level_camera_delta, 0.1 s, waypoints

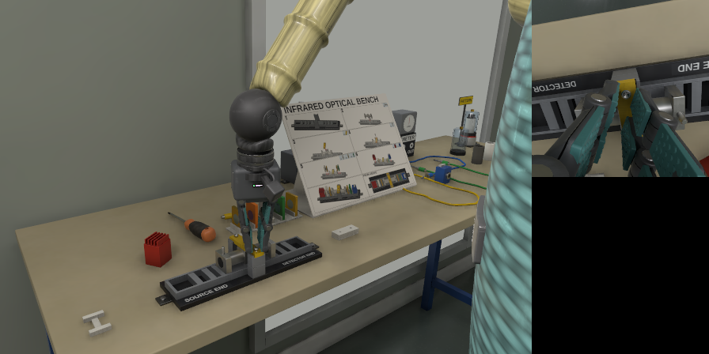R -19 354 706, -1 100 7, -99 0 -17, 15. Camera 433, 0 32 95, 100 0 0

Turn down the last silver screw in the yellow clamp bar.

R497500499500471500500
